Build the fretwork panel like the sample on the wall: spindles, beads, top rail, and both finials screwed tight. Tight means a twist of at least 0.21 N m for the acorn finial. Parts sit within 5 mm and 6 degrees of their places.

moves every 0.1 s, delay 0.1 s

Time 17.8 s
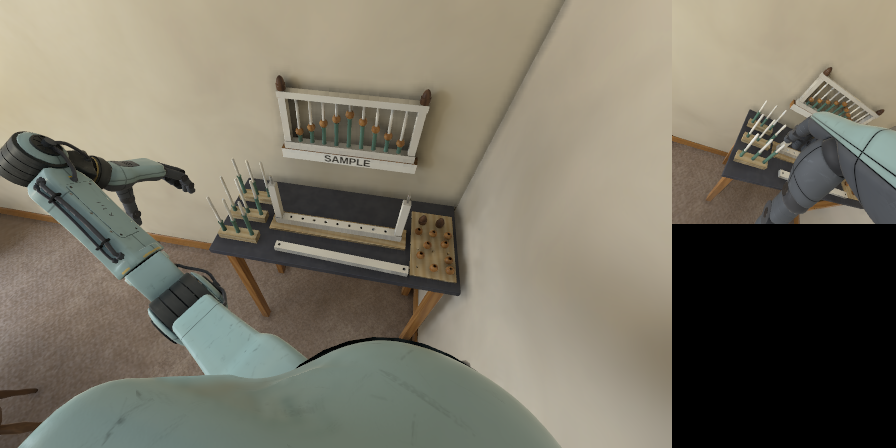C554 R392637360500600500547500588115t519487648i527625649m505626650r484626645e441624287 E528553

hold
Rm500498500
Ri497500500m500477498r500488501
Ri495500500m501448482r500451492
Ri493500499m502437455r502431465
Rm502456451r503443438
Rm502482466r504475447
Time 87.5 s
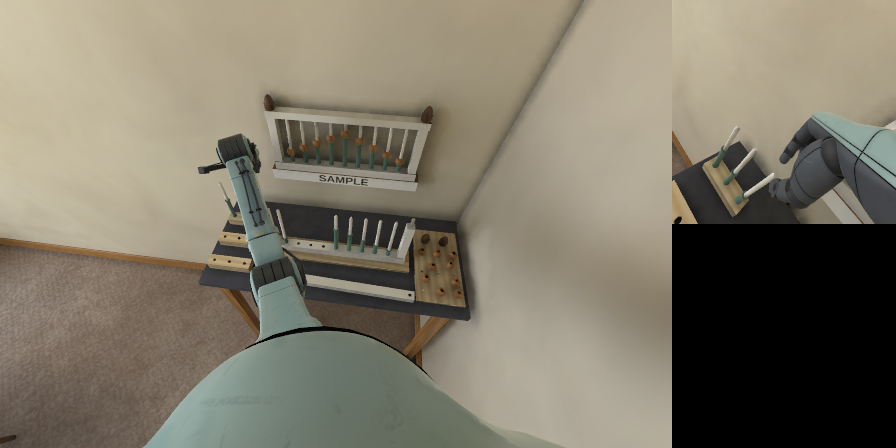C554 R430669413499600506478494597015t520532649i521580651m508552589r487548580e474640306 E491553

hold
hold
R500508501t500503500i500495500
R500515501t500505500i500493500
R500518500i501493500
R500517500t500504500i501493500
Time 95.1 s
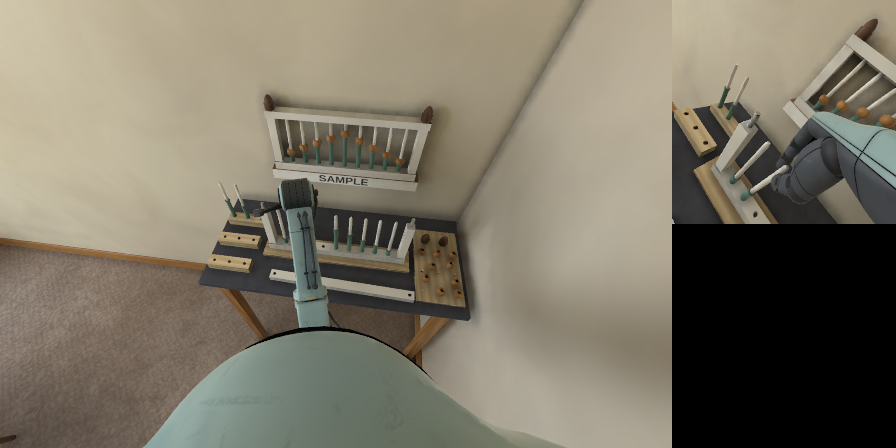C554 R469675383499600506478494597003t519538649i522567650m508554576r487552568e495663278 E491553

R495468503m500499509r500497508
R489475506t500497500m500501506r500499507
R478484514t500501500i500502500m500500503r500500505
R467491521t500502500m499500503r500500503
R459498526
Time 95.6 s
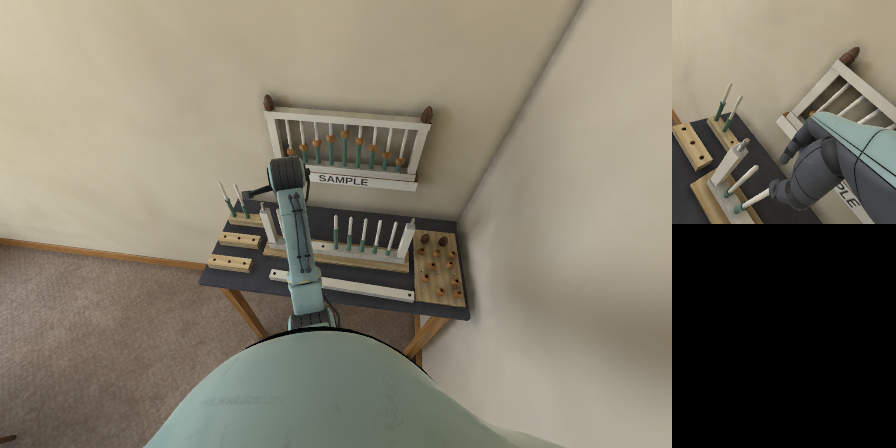C554 R464661387498600506478494597017t519531649i520580650m508553585r487549578e491658288 E491553

R455503528m500500503
R453505529m500500503
R453506528
R453507528
R454507527
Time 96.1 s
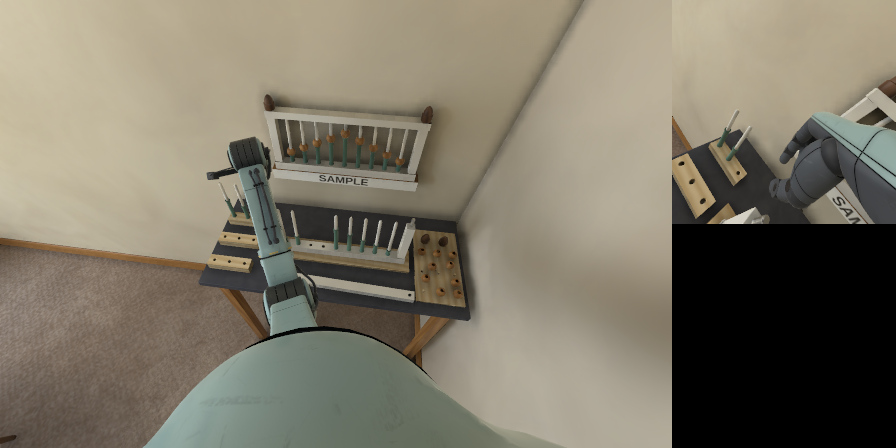C554 R440663401499600505478495597015t519532649i521580650m508552589r487549579e479648300 E491553

R456506526
R460507523
R473510516
R486512508
R495508503
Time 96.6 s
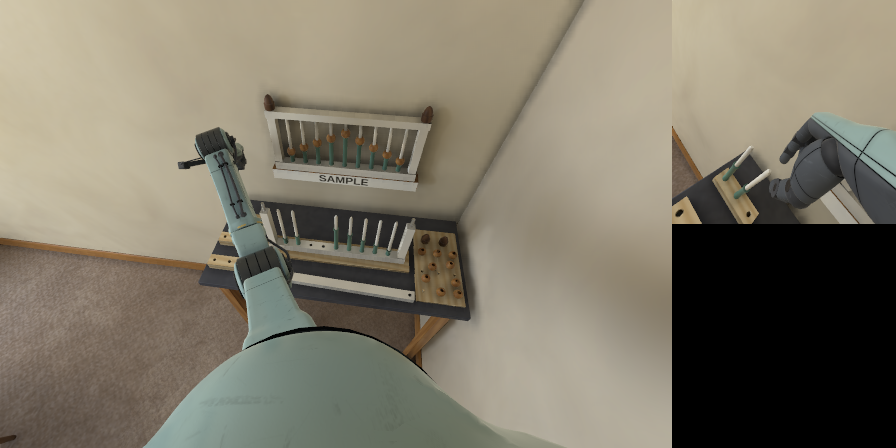C554 R418667414499600505478495597015t519532649i521580650m508552589r487549579e467634309 E491553

hold
R501501500
hold
hold
hold
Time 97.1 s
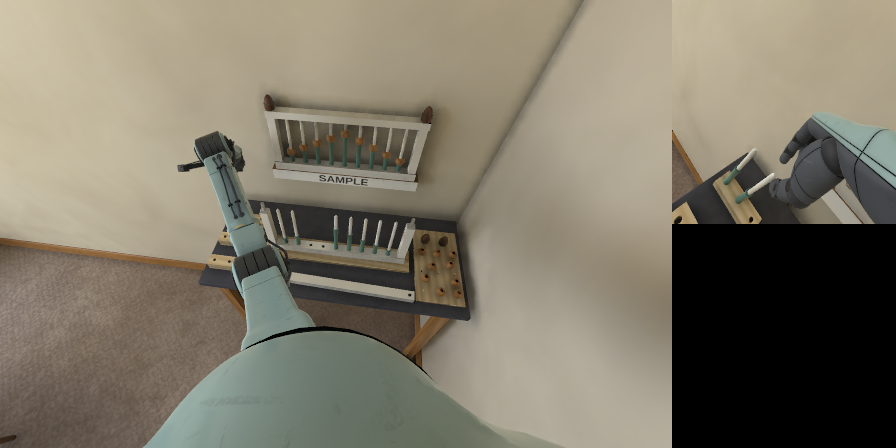C554 R417669415499600506478494597015t519532649i521580650m508552589r487549579e466634309 E491553

R500507500t500504500i500495500
R500515500t500505500i500494500
R500518500t500505500i500494500
R500517500t500505500i501494500
R500513500t500504500i501494500
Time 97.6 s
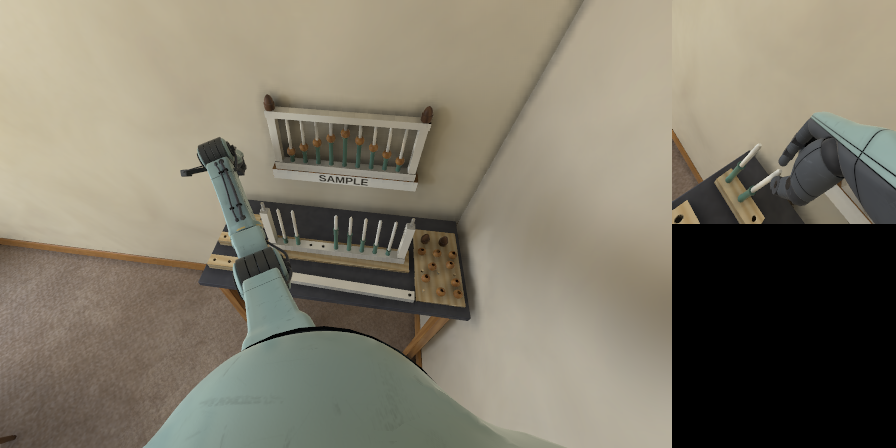C554 R416674415499600506478494597008t519537649i521575651m508552589r487549579e467635308 E491553

R500508500t500504500i501493500
Rt500505500i501494500
Rt500505500i501493500
R500500500t500502499i500496498
Rt501506498i501492497m500500498r500500498
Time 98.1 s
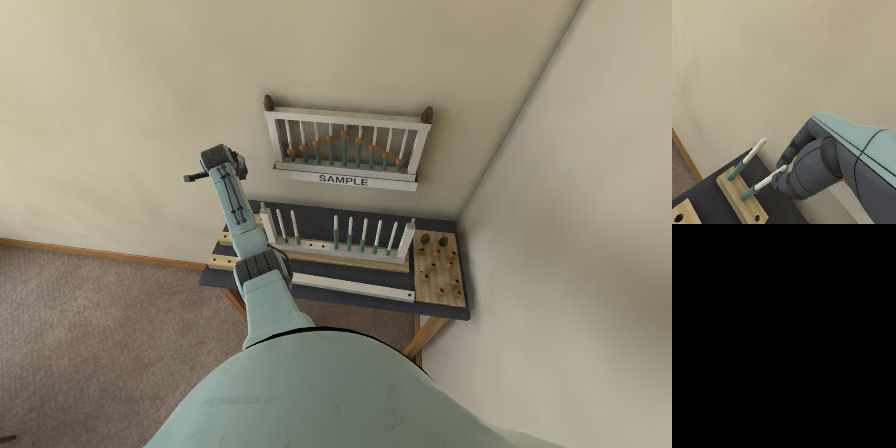C554 R416678415499600506478494597000t519542649i522567651m508553590r487549579e467635307 E491553

Rt501510496i502490496m500500496r500500496
Rt501511497
Rt501511497i502489497m500500496r500500497
Rm500500496r500500497
R500499500i501489496m500500496r500500497
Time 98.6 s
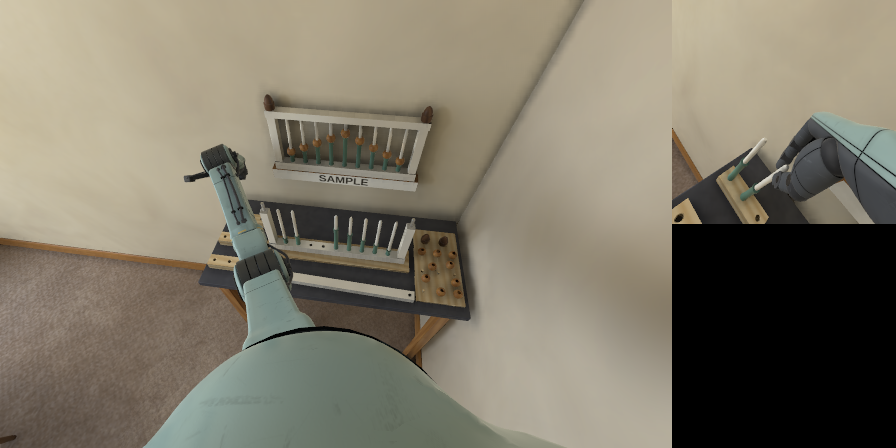C554 R416678415499600506478494597000t519542648i523566651m508553585r487549575e467635307 E491553

R500494500m500500496r500501497
R500487500m500500496r500501497
R500480500
R500477500t502510497m500500497r500501497
R502479499
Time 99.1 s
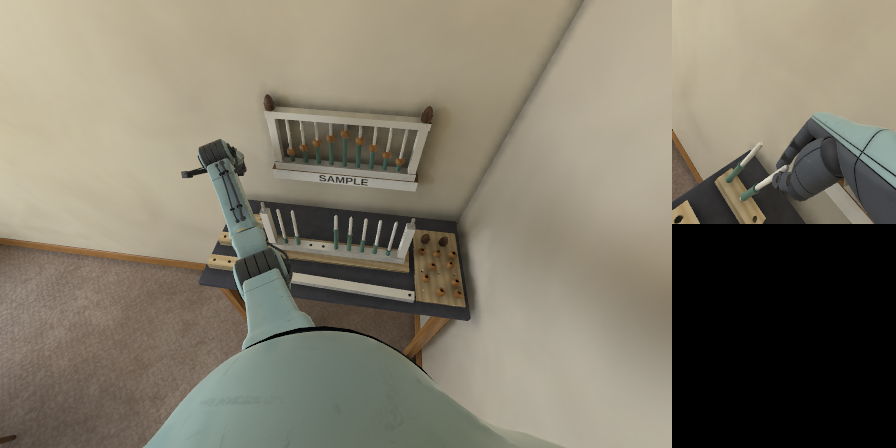C554 R416673415498600506478494597000t519542649i522566650m508553579r487550570e467635308 E491553

R505483497m500501498r500501498
R512491493
R521497489
R531500487
R539500487
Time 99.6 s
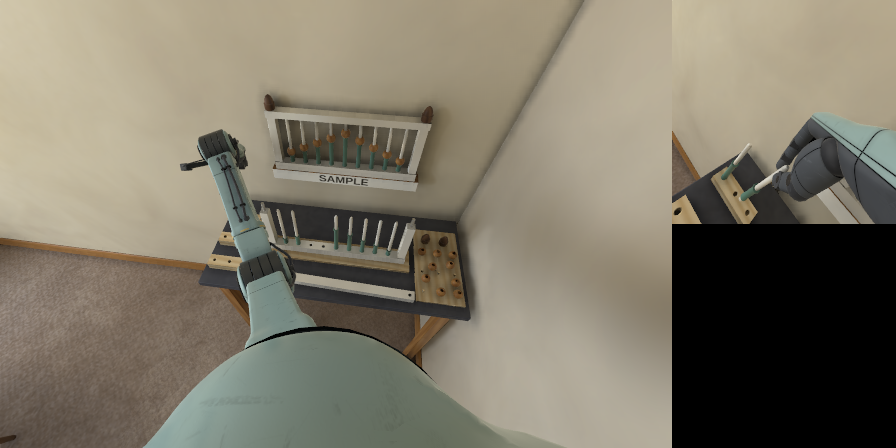C554 R422666412499600506478493597000t519542649i522566650m508554576r487551568e470638306 E491553

R545500487
R548500487
R550500488
R550500488
R548500486
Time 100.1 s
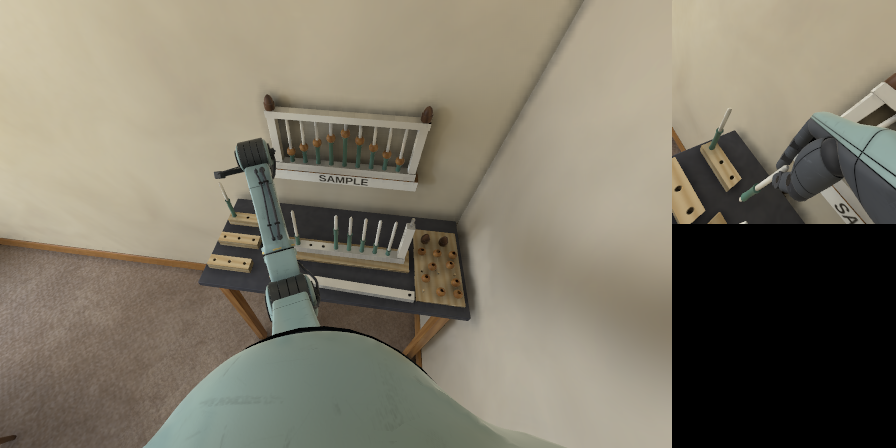C554 R446666405498600507478493597000t519542649i522566650m508554576r487551568e482649300 E491553

R547500484
R542499480
R537498477
R532498474
R526498473t503511497r500501500
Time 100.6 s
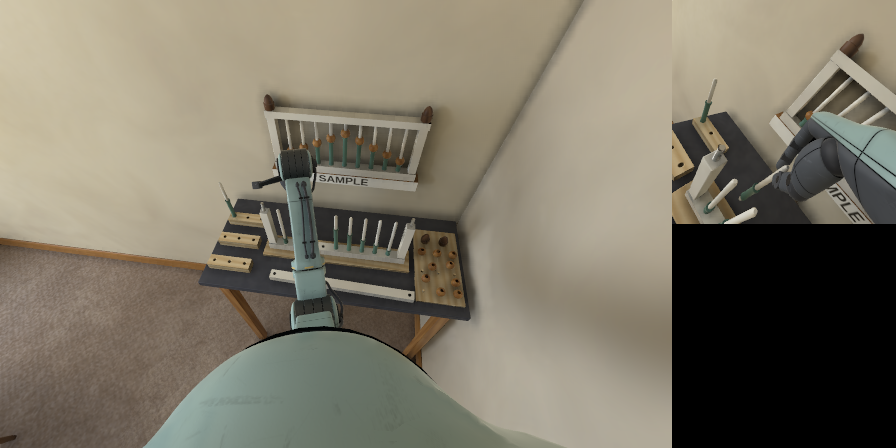C554 R470665395498600507478493597000t519542649i522566650m508554576r487551568e494656292 E491553

R519498474
R514499477
R509503484
R504506491
R501507496
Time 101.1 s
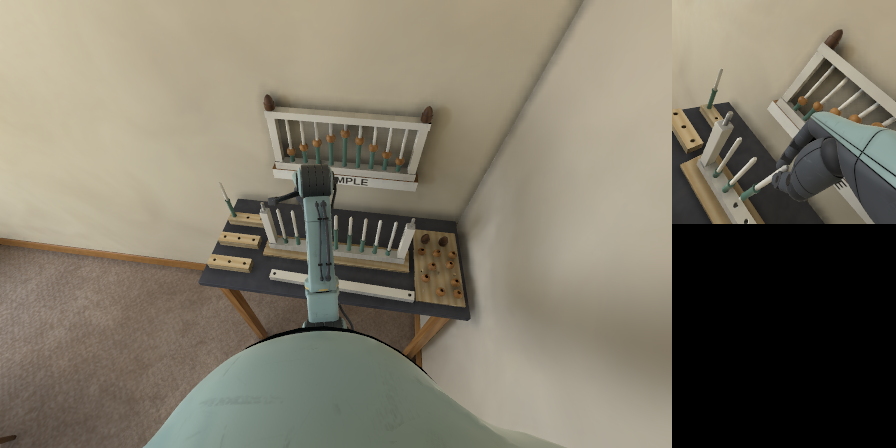C554 R481664383498600507478493597000t520542649i522566650m508554576r487552568e499662283 E491553

R500504499
R500503500
R500503500
hold
hold
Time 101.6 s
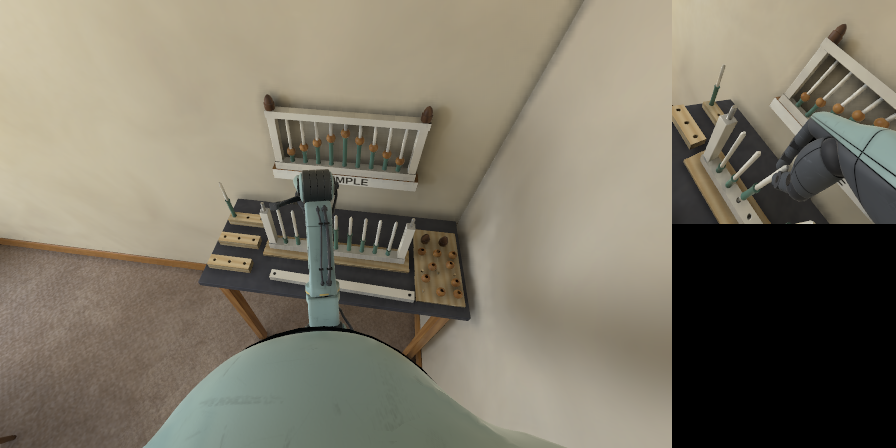C554 R481667381499600506478494597000t520542649i522566650m508554576r487552568e499663281 E491553

hold
R501504499
R501508499
R500508499
R500506500
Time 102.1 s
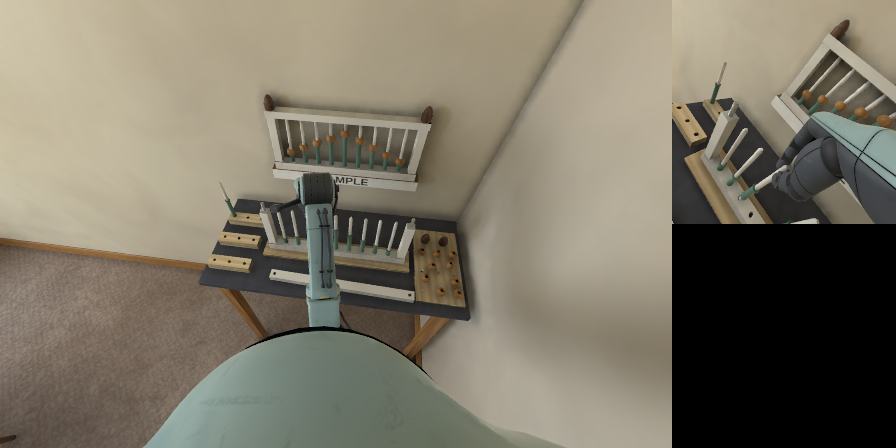C554 R481669381499600506478494597000t520542649i522566650m508554576r487552568e499663279 E491553

R500504500
hold
hold
hold
R500505500
R500510500
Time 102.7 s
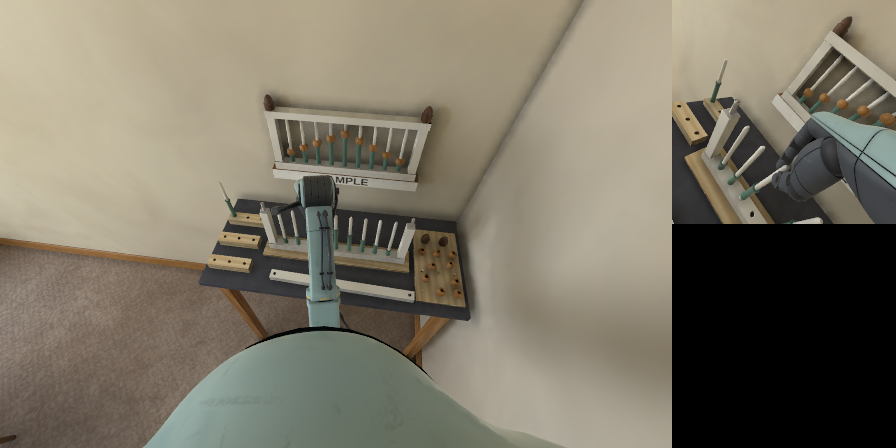C554 R481671381499600506478494597000t520542649i522566650m508554576r487552568e499664278 E491553

R499511500
R499508500
R500504501
hold
R500500500
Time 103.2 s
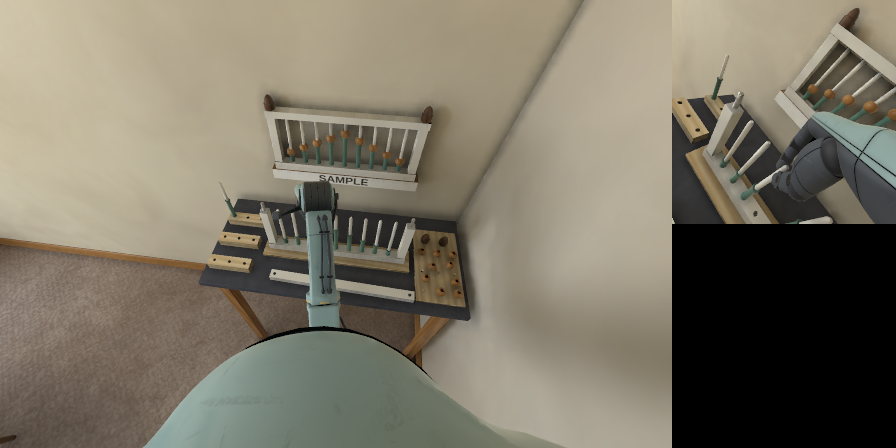C554 R481675381499600506478494597000t520542649i522566650m508554576r487552568e499665276 E491553

hold
Rt502508498i501493498
R500501500t500503499i500498499
Rt500499500i500500499
Ri500500499
R500501500t500499500i500501500
Rt500499500
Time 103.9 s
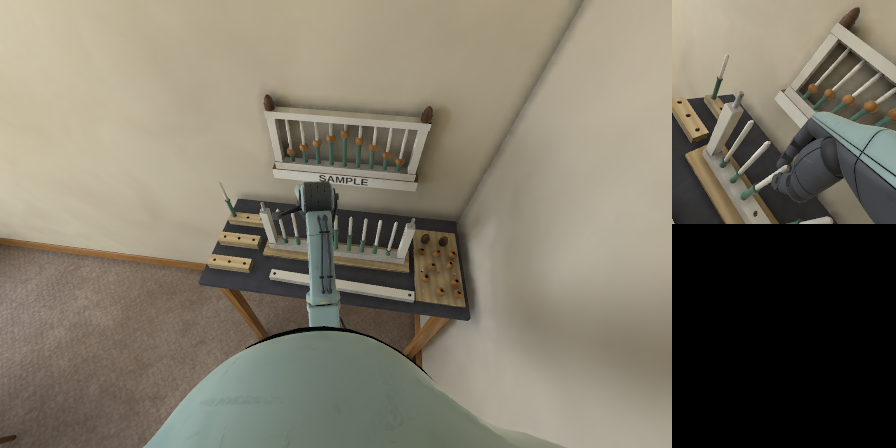C554 R481676381499600506478494597001t519540649i522567650m508554576r487552568e499665276 E491553

R500498500t500497500i499503500
R500486500t501494500i499508500m500499503r500499503
R498475501t501492500i499511500m500497505r500499506
R490478503t500494500i499509500m500499509r500499506
R481485506t499498500r500499506
R468489511m500501505r500498505
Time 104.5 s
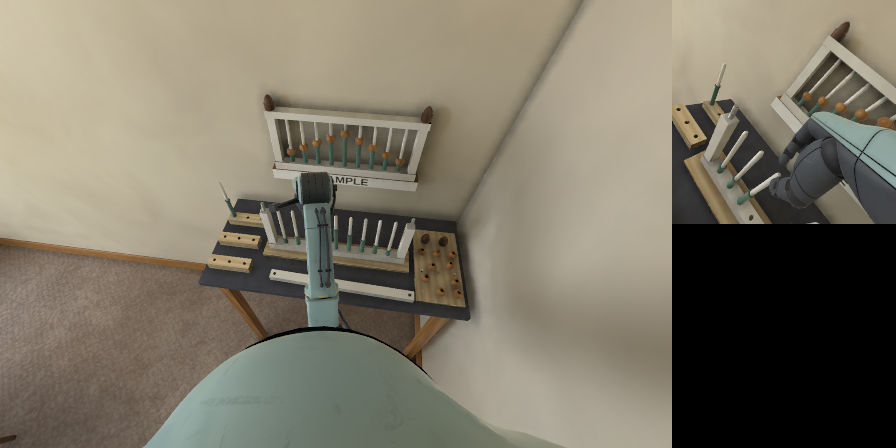C554 R479668382498600506478494597013t520532649i521578650m508551582r487551573e498663281 E491553

R457488516t500501500m500500503r500498505
R453489518m500500503
R453490519m500500503
R453492520
R453494522
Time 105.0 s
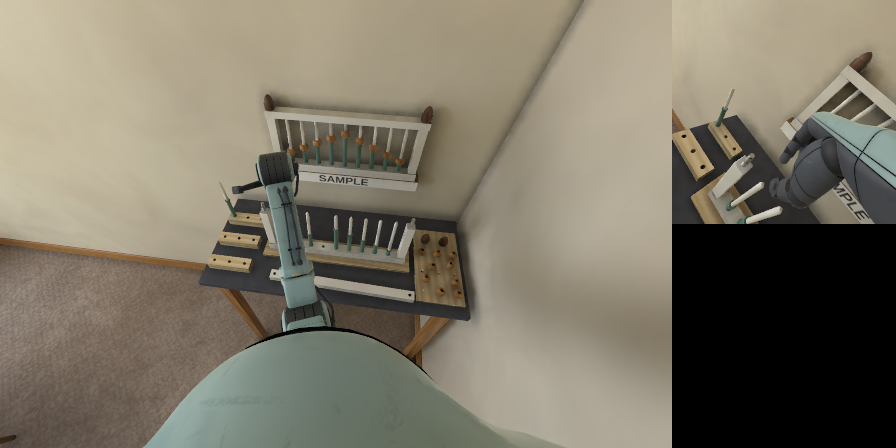C554 R457662390499600505478494598014t519533649i521580650m508552589r487548580e488656291 E491553

R453498523
R453501523
R453504523
R454505524
R455506523
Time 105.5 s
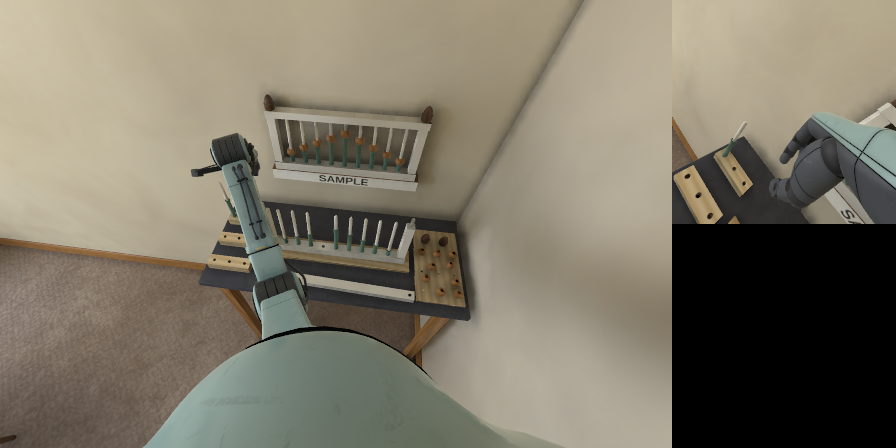C554 R431661403499600505478495598014t519533649i521580650m508552590r487548580e474644301 E491553

R457507522
R460508521
R464508519
R474510514
R485513508
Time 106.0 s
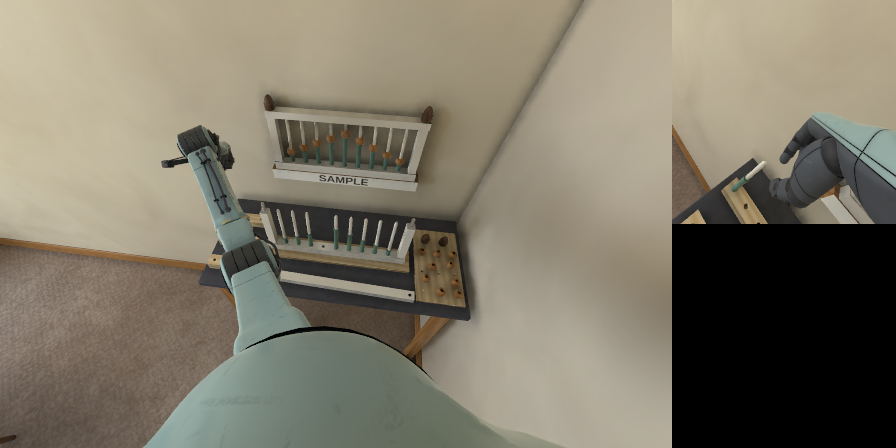C554 R407665414499600505478495597014t519533649i521580650m508552590r487548580e461628310 E491553

R494511504
hold
hold
hold
hold
